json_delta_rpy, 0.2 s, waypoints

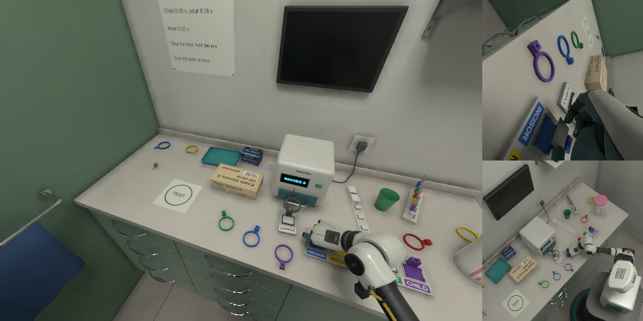R 400 -280 44, 46 -22 -86, 41 91 -1, 21, tips 17 21 107, 17 71 108, 7 44 67, -10 41 60, -21 41 54. Base. Camera 75 -7 669, 77 -2 -64, -3 -100 0

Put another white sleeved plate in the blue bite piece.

{"arm": {"position": {"x": 3.9, "y": -1.4, "z": -14.0}, "rotation": {"roll": 0.0, "pitch": -0.6, "yaw": 2.1}, "grip": 0.07, "thumb": {"thumb_x": -0.2, "thumb_y": 2.1, "thumb_z": -1.2}, "index": {"index_x": 0.7, "index_y": -3.8, "index_z": -1.4}, "middle": {"middle_x": 0.0, "middle_y": 0.0, "middle_z": -0.1}, "ring": {"ring_x": 0.2, "ring_y": -0.2, "ring_z": 0.3}, "little": {"little_x": 0.5, "little_y": -0.6, "little_z": 0.2}}}
